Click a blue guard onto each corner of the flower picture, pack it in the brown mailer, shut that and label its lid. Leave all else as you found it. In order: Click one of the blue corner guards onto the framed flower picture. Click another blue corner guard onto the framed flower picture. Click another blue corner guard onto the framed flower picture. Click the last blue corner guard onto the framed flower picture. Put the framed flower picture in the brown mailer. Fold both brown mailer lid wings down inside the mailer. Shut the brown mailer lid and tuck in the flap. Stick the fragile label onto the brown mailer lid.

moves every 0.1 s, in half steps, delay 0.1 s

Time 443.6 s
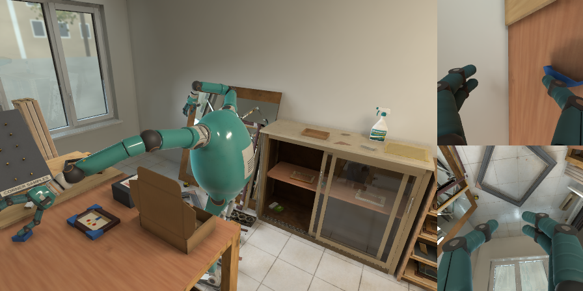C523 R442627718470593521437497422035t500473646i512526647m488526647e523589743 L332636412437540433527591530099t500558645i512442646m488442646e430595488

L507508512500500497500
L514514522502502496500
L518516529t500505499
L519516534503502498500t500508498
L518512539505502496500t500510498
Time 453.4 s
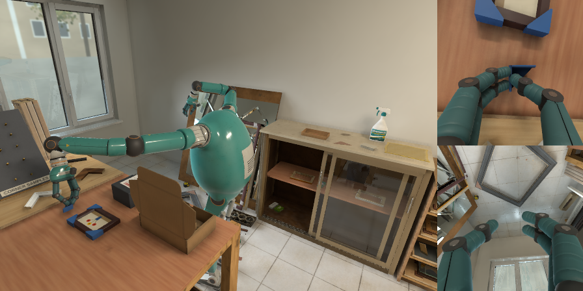C523 R442627718470593521437497422035t500473646i512526647m488526647e523589743 L352649460523591466455479413000t500508644i512493646m488493646e408607503

L505484506
hold
hold
hold
L508494507496484518500
L515486513490468536500
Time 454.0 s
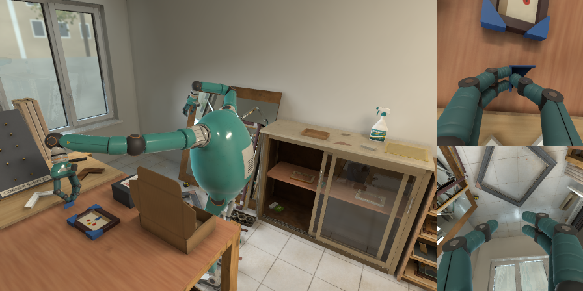C523 R442627718470593521437497422035t500473646i512526647m488526647e523589743 L353647461523591467455480413000t500508644i512493646m488493646e410605502

L522484516489460544500
L519494518490460546500
L518500519490458546500
L518502519489458544500
L516502518490458546500e558432503
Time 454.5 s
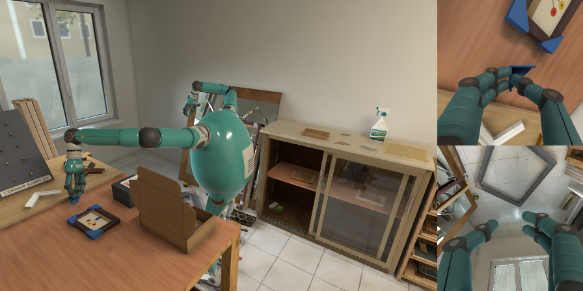C523 R442627718470593521437497422035t500473646i512526647m488526647e523589743 L356644465500592461498461408000t500508644i512493646m488493646e431590490

L516502518490458546500
L515502516489458547500
L514502517487460545500
L514502517489460547500
L514502517489458547500
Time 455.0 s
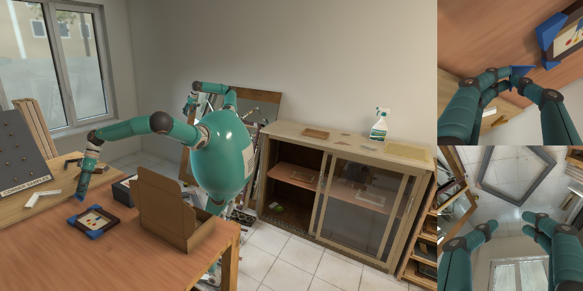C523 R442627718470593521437497422035t500473646i512526647m488526647e523589743 L360645470479582447548461421000t500508644i512493646m488493646e443575492

L514502517490458546500
L512502519490458546500
L511502517487458545500
L510506515488460543500
L506512511492474529500
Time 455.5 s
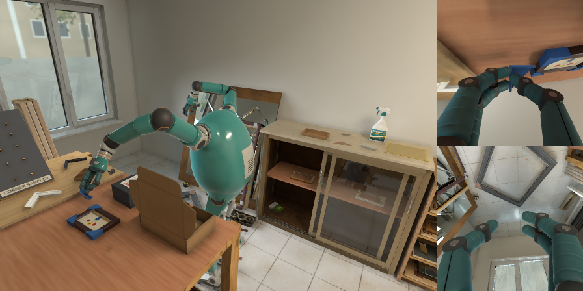C523 R442627718470593521437497422035t500473646i512526647m488526647e523589743 L363645474471565430585484450000t500508644i512493646m488493646e443574493

L503518508497490512500
L502520503
L503522500
L502514499m500509496
hold
